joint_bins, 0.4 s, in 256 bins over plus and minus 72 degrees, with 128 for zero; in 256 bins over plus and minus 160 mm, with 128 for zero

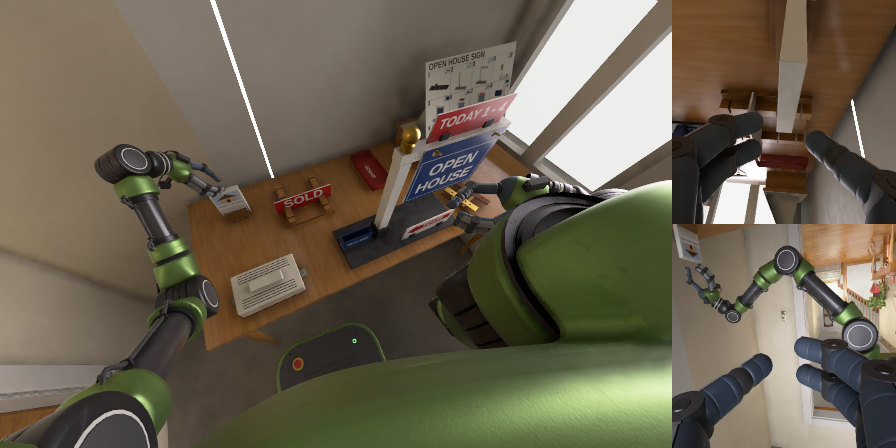R joints 80 15 140 114 -108 -119, 248 -324 1076, 18 97 -16, -98 19 1, 16, tips 0 -17 145, 12 16 146, -12 16 146. L joints 8 35 93 31 -86 -164, 686 170 878, 0 -58 -82, 100 2 -1, 32, tips 0 25 146, 12 -24 147, -12 -24 147. Torso joints 428. Base. Camera 98 -24 1420, 50 -18 -85, -34 -94 0

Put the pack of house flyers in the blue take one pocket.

128 128 128 128 128 128 33 128 128 128 128 128 128 128 128 128 128 125 126 128 132 125 64 128 128 128 128 128 128 128 128 128 128 128 128 128
